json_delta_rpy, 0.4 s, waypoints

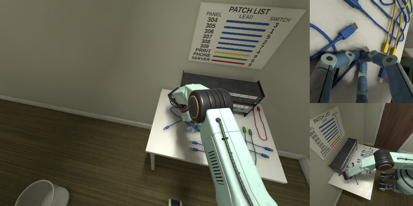R 481 53 17, -30 -64 -71, -94 6 34, 7, tips 0 -12 145, 5 3 143, -12 10 146. Base. Camera 47 226 758, 61 13 -78, 21 -98 0

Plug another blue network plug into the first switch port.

{"arm": {"position": {"x": -0.6, "y": 2.0, "z": 7.1}, "rotation": {"roll": 0.1, "pitch": 0.2, "yaw": 0.0}, "grip": 0.00, "thumb": {"thumb_x": 0.0, "thumb_y": 11.1, "thumb_z": -4.9}, "index": {"index_x": -9.2, "index_y": -5.1, "index_z": -5.0}, "middle": {"middle_x": 15.0, "middle_y": -12.0, "middle_z": -8.8}}, "base": {"forward": 0.1, "left": 0.0, "turn_left": 0.0}}
